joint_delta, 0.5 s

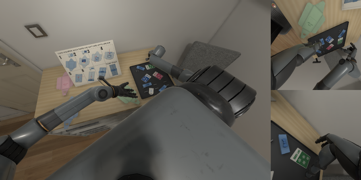R joints -1 45 -11 81 14 -46 38, 522 -554 948, -4 -17 -98, 91 -40 3, 71, tips 17 -13 122, 29 105 124, 6 44 75, -13 40 66. L joints 50 31 -82 96 -83 25 -43, 343 -222 1109, -8 -99 7, 11 6 99, 46, tips 71 -87 87, 33 -143 96, 6 -157 97, -22 -148 93. Torso joints 879. Base. Camera 100 -38 1614, 36 -27 -89, -61 -79 0

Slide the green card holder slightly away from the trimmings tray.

R501499500498499501500499t500500500i500500500m500499501r500500500 L281533446581828147860501t500500500i500498496m500500500r500500500 T501
